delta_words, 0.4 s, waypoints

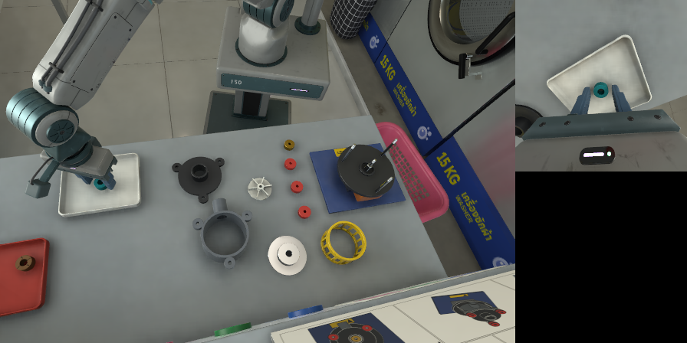R -273 619 280, 1 100 1, -98 1 20, 40. Camera 1463, 10 88 46, 99 -11 0

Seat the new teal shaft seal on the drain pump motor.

R down 2 tipaway 0 close 17
